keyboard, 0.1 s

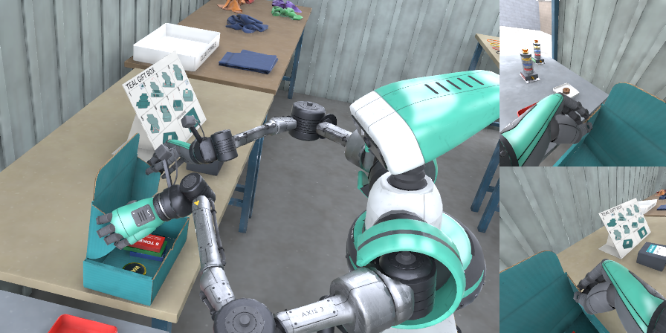R -172 677 1105, -71 67 -23, -32 -1 95, 0, tips 19 40 124, 20 56 127, 3 50 125, -12 46 120, -28 49 109. L -220 679 870, -55 67 49, 66 0 75, 0, tips 23 -44 124, 27 -59 127, 4 -54 124, -12 -53 120, -28 -52 109. Base. Camera 1683, 6 50 86, 99 -12 0

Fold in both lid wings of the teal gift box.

R> d6 f5 s4 j1 thumb -1 -3 1 middle 0 1 0 L> d6 f5 i1 e1 thumb -1 3 1 index 0 -2 0
